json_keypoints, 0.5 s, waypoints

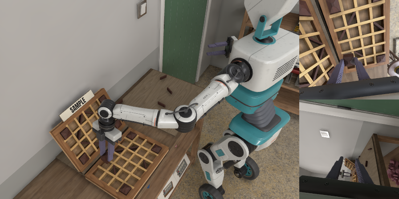R 420 -86 196, 42 91 0, 1 0 -100, 45. L 227 795 95, -5 17 -98, -98 -21 1, 38. Base. Camera -425 1073 1070, 57 -46 -68, -63 -78 0
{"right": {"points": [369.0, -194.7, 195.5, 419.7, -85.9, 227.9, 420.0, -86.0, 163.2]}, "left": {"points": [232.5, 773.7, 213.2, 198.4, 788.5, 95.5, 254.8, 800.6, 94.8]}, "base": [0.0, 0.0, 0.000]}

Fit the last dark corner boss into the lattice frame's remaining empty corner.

{"right": {"points": [369.0, -194.6, 195.2, 419.7, -85.9, 227.7, 420.1, -86.0, 163.0]}, "left": {"points": [221.0, 827.5, 188.6, 189.9, 843.9, 71.4, 235.3, 858.7, 71.2]}}
